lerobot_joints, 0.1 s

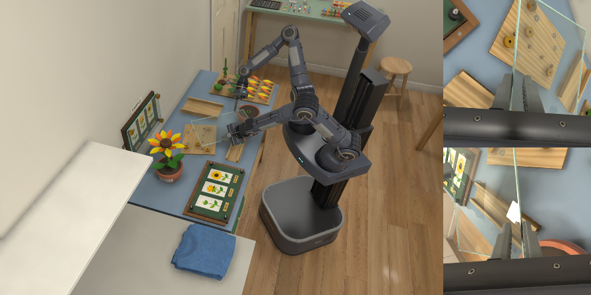R joints 100 34 66 114 -5 41 -34, 373 -363 121, 41 53 -74, 0 -81 -59, 15. L joints -33 55 0 93 11 5 25, 520 -167 118, 38 -54 -75, 1 -81 59, 15. Torso joints 498. Base. Camera 995 973 1335, -26 -64 -72, -94 35 2
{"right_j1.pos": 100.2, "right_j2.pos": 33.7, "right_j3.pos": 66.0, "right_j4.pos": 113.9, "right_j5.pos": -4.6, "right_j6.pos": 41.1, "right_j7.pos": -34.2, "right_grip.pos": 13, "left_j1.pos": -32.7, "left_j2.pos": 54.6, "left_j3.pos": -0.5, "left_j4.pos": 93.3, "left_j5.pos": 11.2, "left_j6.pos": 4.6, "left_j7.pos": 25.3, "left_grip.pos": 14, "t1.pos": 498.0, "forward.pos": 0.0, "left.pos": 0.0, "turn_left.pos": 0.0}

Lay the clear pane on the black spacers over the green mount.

{"right_j1.pos": 100.0, "right_j2.pos": 33.5, "right_j3.pos": 66.0, "right_j4.pos": 114.2, "right_j5.pos": -4.7, "right_j6.pos": 40.6, "right_j7.pos": -34.2, "right_grip.pos": 7, "left_j1.pos": -33.1, "left_j2.pos": 54.6, "left_j3.pos": -0.4, "left_j4.pos": 93.0, "left_j5.pos": 11.3, "left_j6.pos": 5.0, "left_j7.pos": 25.4, "left_grip.pos": 9, "t1.pos": 498.1, "forward.pos": -15.0, "left.pos": 1.2, "turn_left.pos": 6.7}
